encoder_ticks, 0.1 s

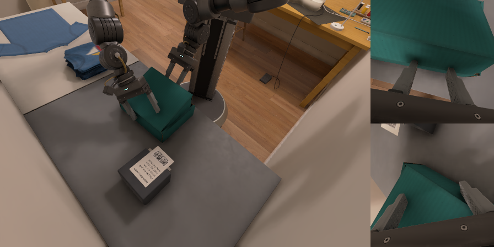R joints 93 19 -123 72 -19 17 -38, 681 -67 77, 23 60 -77, 30 -79 -53, 92. L joints 100 -8 -119 112 -65 -39 10, 495 -41 89, 58 -20 -79, -33 -94 0, 50. Torso joints 697. Base. Camera 1035 168 625, -56 -13 -82, -36 93 10
3100,2269,652,2872,1832,2247,1621,92,3187,1957,695,3326,1313,1602,2164,50,697,0,0,2048

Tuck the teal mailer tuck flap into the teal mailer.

3099,2269,654,2874,1832,2247,1625,91,3187,1973,711,3290,1337,1665,2104,50,697,0,0,2048
